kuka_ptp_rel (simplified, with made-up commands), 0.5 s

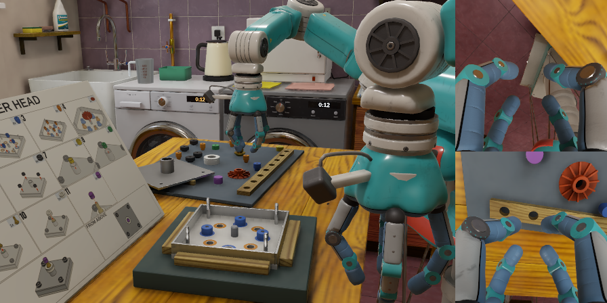R joints 121 95 -111 131 -72 76 33, 348 -339 105, 1 1 -100, -94 -33 -1, 31, tips 0 -22 123, 22 0 123, 0 22 123, -22 0 123. L joints 137 83 -123 122 -62 73 23, 379 302 146, 1 0 -100, 88 -47 1, 38, tips 0 25 123, 25 0 123, 0 -26 123, -25 0 123. Torso joints 331. Base. Camera 606 666 383, -20 -94 -27, -98 21 -1

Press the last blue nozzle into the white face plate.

R: PTP_REL {A1 -5.39, A2 19.57, A3 -1.09, A4 1.91, A5 -6.81, A6 4.16, A7 -15.99}
L: PTP_REL {A1 -0.05, A2 -0.01, A3 -0.01, A4 -0.06, A5 -0.01, A6 -0.02, A7 -0.06}
L: GRIP(38.0)
